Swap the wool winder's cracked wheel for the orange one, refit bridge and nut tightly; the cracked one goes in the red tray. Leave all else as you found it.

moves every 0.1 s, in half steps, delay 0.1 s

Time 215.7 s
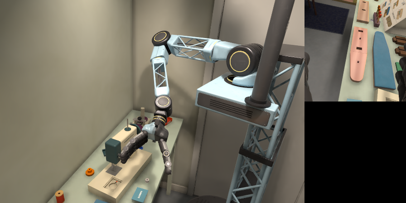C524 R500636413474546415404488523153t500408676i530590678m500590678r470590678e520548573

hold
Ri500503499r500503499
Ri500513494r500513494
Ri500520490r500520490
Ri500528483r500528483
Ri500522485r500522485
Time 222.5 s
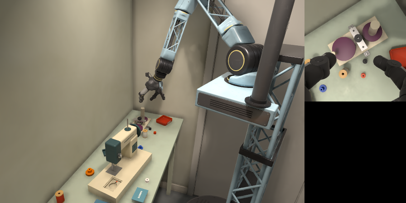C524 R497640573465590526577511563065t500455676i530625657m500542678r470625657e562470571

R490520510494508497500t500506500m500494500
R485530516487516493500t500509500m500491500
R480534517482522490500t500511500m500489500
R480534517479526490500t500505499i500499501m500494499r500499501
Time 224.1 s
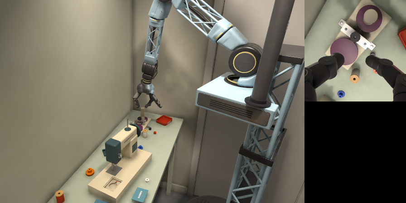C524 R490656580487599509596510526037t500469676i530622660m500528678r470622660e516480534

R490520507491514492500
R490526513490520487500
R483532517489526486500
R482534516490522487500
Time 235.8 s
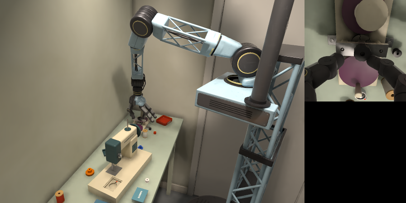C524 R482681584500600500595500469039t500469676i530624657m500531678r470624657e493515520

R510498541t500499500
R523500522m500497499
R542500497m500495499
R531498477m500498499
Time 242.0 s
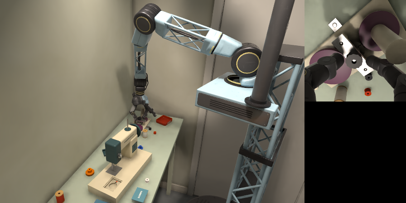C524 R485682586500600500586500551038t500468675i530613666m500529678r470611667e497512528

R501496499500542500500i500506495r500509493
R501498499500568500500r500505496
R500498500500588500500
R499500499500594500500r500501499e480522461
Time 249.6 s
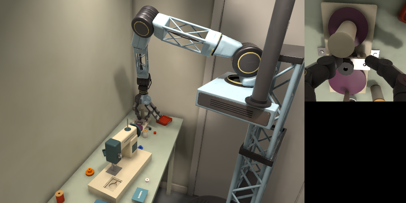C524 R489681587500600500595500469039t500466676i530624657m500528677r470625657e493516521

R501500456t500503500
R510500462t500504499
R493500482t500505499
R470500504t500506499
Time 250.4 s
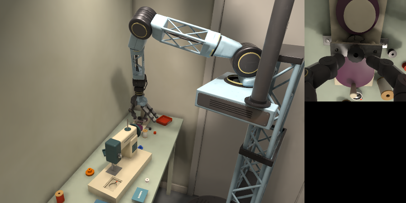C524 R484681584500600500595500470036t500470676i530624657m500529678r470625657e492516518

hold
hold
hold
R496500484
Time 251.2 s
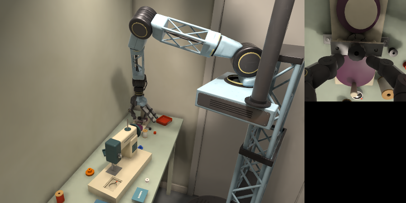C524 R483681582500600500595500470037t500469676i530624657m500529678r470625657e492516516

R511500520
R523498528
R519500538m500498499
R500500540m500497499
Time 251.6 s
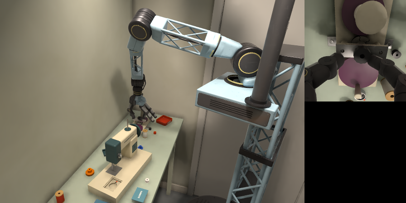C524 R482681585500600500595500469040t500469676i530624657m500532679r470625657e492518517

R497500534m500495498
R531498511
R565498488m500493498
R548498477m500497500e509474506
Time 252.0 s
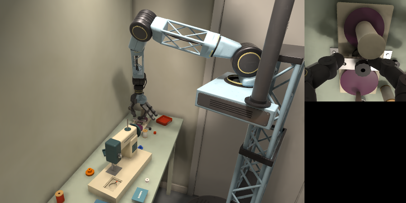C524 R484681591500600500595500470039t500469676i530624657m500530678r470625657e493519521

R501498476m500500501e497494486
R477502466m500502501e490502470
R481502456e491498469
R501500456t500504499e496492476
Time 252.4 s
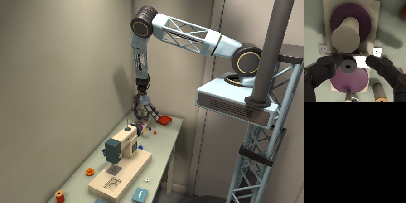C524 R487681585500600500595500469040t500465676i530624657m500529678r470625657e493515519

R505500463t500505499
R472500489t500506499
R438500517t500507499
R452500529t500503500
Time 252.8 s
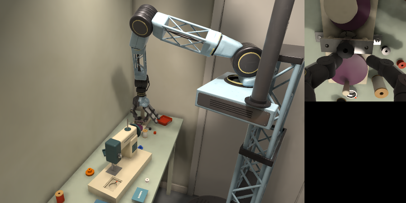C524 R486681580500600500595500470039t500467676i530624657m500529678r470625657e493514516

R496502524t500499500
R523498528m500498500
R519498538
R500500540m500496499
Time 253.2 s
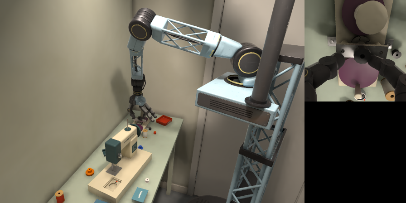C524 R482681585500600500595500469040t500469676i530624657m500532679r470625657e492518517

R496500533m500495499e500516514
R530500510m500494499e507494518
R566500487m500493498e514470520
R551500477m500497499
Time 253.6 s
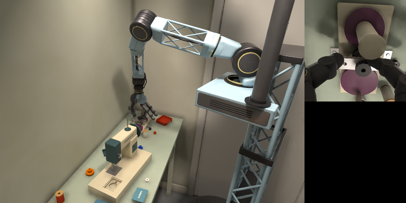C524 R484681591500600500595500470039t500468676i530624657m500530678r470625657e493519521

R503498477m500501500
R476500468
R480500455t500503500
R500500455t500504499
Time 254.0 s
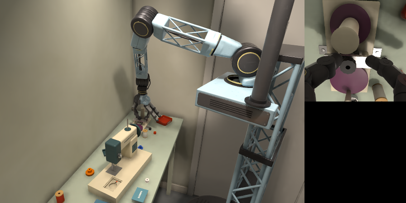C524 R488681586500600500595500469040t500466676i530624657m500528678r470625657e494515521

R507500462t500505499
R472500489t500507499
R438500517t500507499e484532476
R452500529t500503499e489530489
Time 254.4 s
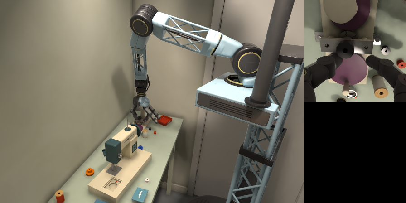C524 R486681580500600500595500470039t500467676i530624657m500529678r470625657e493514517

R496502524t500499500e499512507
R523500528
R519500538
R500500540m500497500
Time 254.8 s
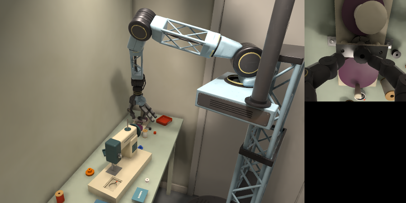C524 R482681585501600500595499469039t500469676i530624657m500532678r470625657e492518517

R496500533
R531498511m500494499
R565500488m500493499
R548500477m500497499
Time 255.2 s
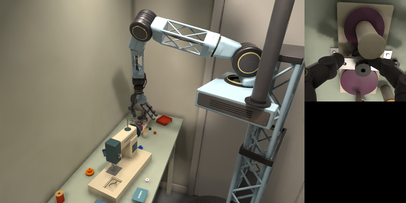C524 R486681590500600500595500470038t500469676i530624657m500530678r470625657e494517523

R501498476m500501500
R477500466
R481500456
R500500455t500503499e494492472
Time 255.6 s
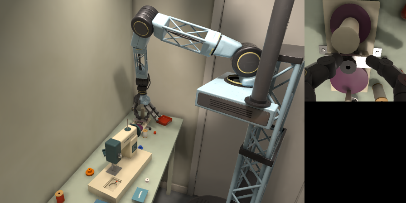C524 R488681586500600500595500469040t500466676i530624657m500529678r470625657e494515522

R510500462t500505499e497490480
R491500480t500506499e496498482
R472500503t500507499e493514487
R476502527e494520500
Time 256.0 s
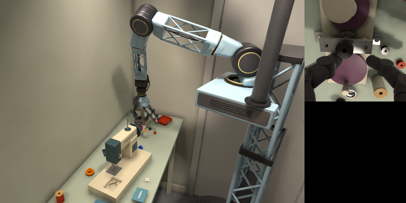C524 R487681579500600500595500470040t500466676i530624657m500529678r470625657e493513517

R498502540t500501500e502512518
R509500531t500499500e504506521
Rt500498500e503502511
hold
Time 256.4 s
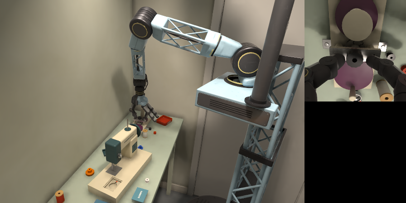C524 R485681585500600500595500470036t500470676i530624657m500529678r470625657e493517519

hold
hold
R494498486
R486498472
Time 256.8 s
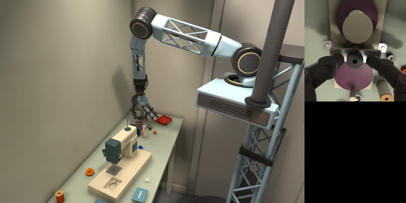C524 R485681585500600500595500470038t500468676i530624657m500529678r470625657e493517519

R469498478
R463498497
R483500514
R511502520
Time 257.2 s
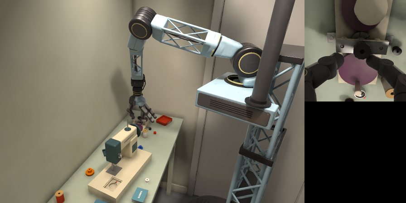C524 R480681582500600500595500470038t500468676i530624657m500529678r470625657e492517515

R523500528
R517498537m500497499
R502498541m500496499e503510520
R496500533m500494499e500514514
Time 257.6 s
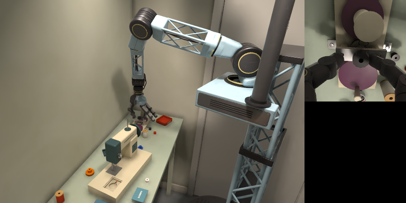C524 R483681587500600500595500469042t500468676i530624657m500533679r470625657e492518519

R530500510m500494499e507490515
R566500487m500493499e516470524
R551498477m500497499e511472511
R501498476m500501500e500488489
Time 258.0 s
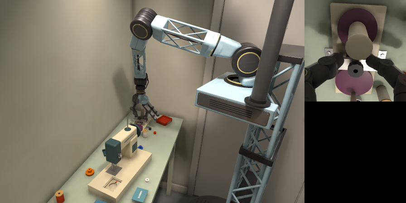C524 R488681589500600500595500470037t500468676i530624657m500528678r470625657e494517523

R473502468e490502470
R480504458e490500468
R501500456t500502500e496490476
R508500463e500486483
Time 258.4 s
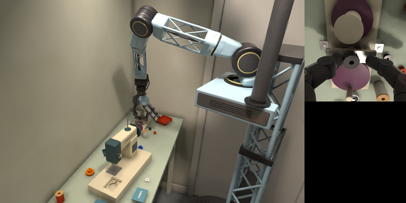C524 R487681584500600500595500470039t500467676i530624657m500528678r470625657e493515519

R490500485t500503500e497498486
R469502506t500503499e491516486
R475500529e494520500
R496500538t500500499
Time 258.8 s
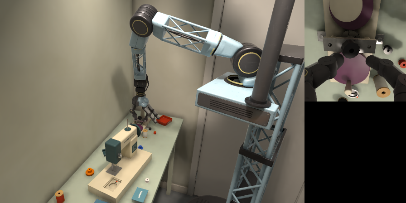C524 R485681580500600500595500470037t500468676i530624657m500529678r470625657e493514516

R510498530t500499500
R506498514
hold
hold
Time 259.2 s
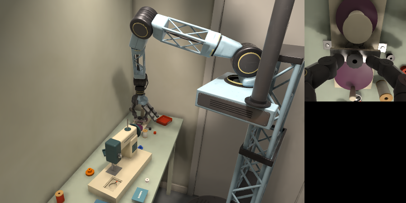C524 R485681585500600500595500470037t500469675i530624657m500529678r470625657e493516519

hold
R500500503
R500500503500506500500
R501500501500532500500
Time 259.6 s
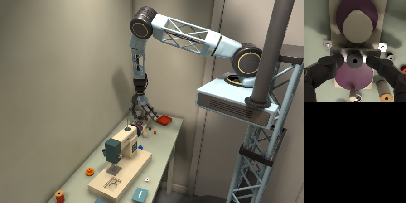C524 R485681585500600500595500470037t500469675i530624657m500529678r470625657e493516519

R500500500500560500500
R501500499500576500500
R499500499500574500500e488518475
R500500500500548500500
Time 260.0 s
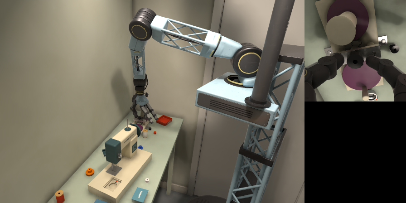C524 R485681585500600500579500439037t500469675i530624657m500529678r470625657e492518516

hold
R501500501500502500500
R501500501t500501500m500499500
Rt500504500m500496500
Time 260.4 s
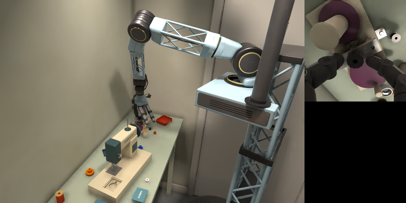C524 R485681585500600500565500424037t500469675i530624657m500529678r470625657e491520514

Rt500508500m500492500
Rm500494500
Rt500508498i500497502m500487496r500497503
Rt500519492i500494505m500469486r500493506
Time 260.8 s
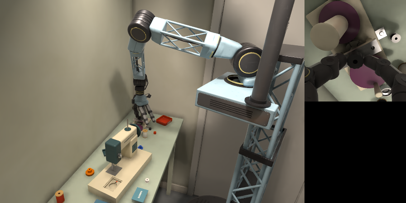C524 R485681586500600500565500424027t500474676i530624657m500524678r470625657e491520514

Rt500532484i500493506m500453472r500493506
Rt500534483i500492506m500450469r500492506
Rt500535482i500492506m500449468r500492506
Ri500492506r500492506
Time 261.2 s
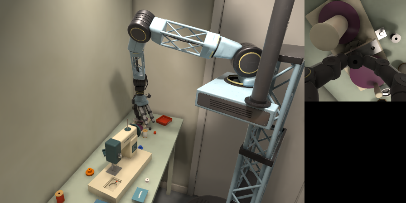C524 R485681585500600500565500424022t500476675i530617663m500521677r470618663e491520514

R500496500500494500500i500492505r500492505
R501496501500462500500i500492505r500492505e522464546
R501496501501426501500i500492505r500492505e539442580
R500496503501404501500t500534483i500492505r500492505
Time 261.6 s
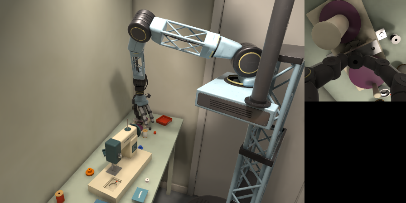C524 R485681585501600500572500430022t500477674i530607670m500521677r470608670e492518517

R500498500500400500500i500493504r500493504
R499498499500400500500
R500498500500400500500
R501498501500400500500
